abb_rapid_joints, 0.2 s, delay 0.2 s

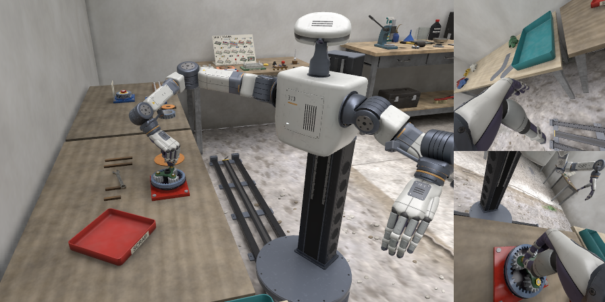R joints 104 65 -118 87 -46 80 78, 472 -346 87, 1 0 -100, -41 91 -1, 0, tips 15 40 123, 17 51 124, 7 44 65, -10 41 58, -21 40 53. L joints -16 65 46 122 72 -90 13, 409 473 187, 0 0 -100, -100 0 0, 96, tips 15 12 123, 21 -106 124, 4 -106 125, -13 -107 122, -28 -104 102. Torso joints 609. Base. Camera 1121 652 705, -62 -65 -44, -72 69 -1
T_ROB_R: MoveAbsJ [104.3,64.5,-118.0,87.3,-45.7,80.4,77.8], vmax, fine, tool0;
T_ROB_R: g_MoveTo 0.0;
T_ROB_R: Set_thumb [15.4,39.8,122.6];
T_ROB_R: Set_index [16.8,51.3,123.9];
T_ROB_R: Set_middle [6.7,43.7,65.5];
T_ROB_R: Set_ring [-9.6,40.9,57.9];
T_ROB_R: Set_little [-21.4,40.4,52.5];
T_ROB_L: MoveAbsJ [-16.2,64.8,45.9,121.9,72.2,-89.6,12.5], vmax, fine, tool0;
T_ROB_L: g_MoveTo 96.0;
T_ROB_L: Set_thumb [15.0,12.0,123.1];
T_ROB_L: Set_index [21.1,-105.6,124.2];
T_ROB_L: Set_middle [4.0,-106.2,125.3];
T_ROB_L: Set_ring [-12.6,-106.9,121.5];
T_ROB_L: Set_little [-28.1,-104.4,102.2];
Set_torso [609.1];
Set_base [0.0,0.0,0.0];

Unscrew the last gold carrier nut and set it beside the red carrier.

T_ROB_R: MoveAbsJ [103.3,50.5,-119.8,82.4,-56.9,102.0,36.1], vmax, fine, tool0;
T_ROB_R: g_MoveTo 0.5;
T_ROB_R: Set_thumb [16.1,42.9,121.1];
T_ROB_R: Set_index [17.3,46.6,121.8];
T_ROB_R: Set_middle [6.7,44.8,62.6];
T_ROB_R: Set_ring [-10.6,41.9,55.9];
T_ROB_R: Set_little [-21.4,41.3,51.5];
T_ROB_L: MoveAbsJ [-16.1,65.1,45.7,121.9,72.3,-89.5,12.8], vmax, fine, tool0;
Set_base [-0.1,-0.2,0.0];
